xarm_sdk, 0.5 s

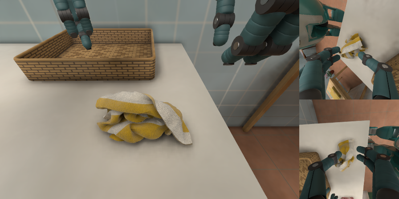R 345 -94 199, 1 -1 -100, -100 0 -1, 36, tips 0 -27 146, 12 26 147, -12 26 147. L 445 122 180, -54 -29 -79, 74 29 -61, 44, tips 0 31 145, 12 -30 147, -12 -30 147. Base. Head 0 42. Camera 192 0 246, 74 0 -67, 0 -100 0
right.set_servo_cartesian([345.2, -94.3, 199.2, -179.6, -0.3, -90.1])
right.set_gripper_position(243)
right.move_thumb(0.0, -26.9, 145.7)
right.move_index(11.5, 26.2, 146.5)
right.move_middle(-11.5, 26.2, 146.7)
left.set_servo_cartesian([445.0, 122.1, 179.5, -142.4, 3.1, 113.9])
left.set_gripper_position(297)
left.move_thumb(0.0, 31.2, 145.4)
left.move_index(11.5, -29.9, 146.6)
left.move_middle(-11.5, -30.1, 146.7)
base.move(0.0, 0.0, 0.0)
head.move(0.0, 41.9)

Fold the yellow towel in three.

right.set_servo_cartesian([334.2, -77.1, 163.8, -179.6, -0.3, -90.1])
right.set_gripper_position(214)
right.move_thumb(0.0, -24.4, 144.9)
right.move_index(11.5, 24.2, 146.0)
right.move_middle(-11.5, 24.2, 146.2)
left.set_servo_cartesian([451.6, 118.5, 131.7, -127.4, 0.5, 123.2])
left.set_gripper_position(299)
left.move_thumb(0.0, 31.6, 145.4)
left.move_index(11.5, -30.3, 146.6)
left.move_middle(-11.5, -29.4, 146.6)
base.move(0.1, 0.0, 0.0)
